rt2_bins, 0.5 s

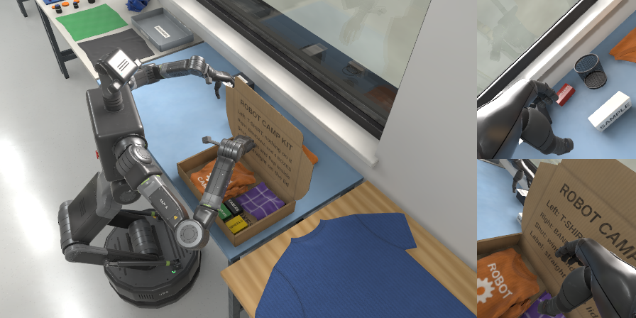R 418 -222 233, 7 21 -98, 71 67 20, 84, tips 15 -3 124, 21 97 126, 4 96 125, -13 97 122, -28 98 106. L 540 243 156, 16 -4 -99, -99 -1 -16, 72, tips 15 -3 124, 21 -90 125, 4 -90 125, -13 -91 122, -28 -93 108. Base. Camera 16 -1233 1385, 25 63 -74, 93 -36 1

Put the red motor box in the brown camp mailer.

0 129 128 128 128 128 128 31 128 128 128 128 128 128 128 128 128 128 128 128 128 128 128 179 128 100 128 126 184 63 128 128 128 128 128 128 128 128 128 128 128 128 128 128 128 128 128 128
